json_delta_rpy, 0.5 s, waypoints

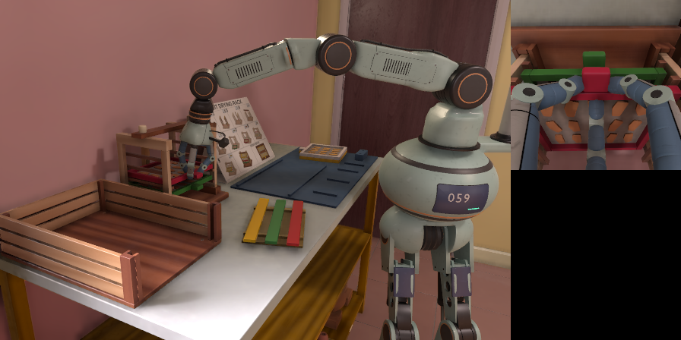R 6 -747 916, -7 -16 -98, 48 -87 11, 22, tips 0 -22 146, 17 12 147, -13 8 146. Base. Camera 1078 -616 1253, -95 4 -30, 4 100 2

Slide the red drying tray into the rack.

{"arm": {"position": {"x": -0.3, "y": 0.7, "z": 0.6}, "rotation": {"roll": -0.1, "pitch": 0.1, "yaw": 0.0}, "grip": 0.31, "thumb": {"thumb_x": 0.0, "thumb_y": -10.5, "thumb_z": 0.3}, "index": {"index_x": 8.1, "index_y": 2.9, "index_z": -0.5}, "middle": {"middle_x": -12.3, "middle_y": 6.5, "middle_z": -0.7}}, "base": {"forward": 0.5, "left": -0.2, "turn_left": 0.0}}
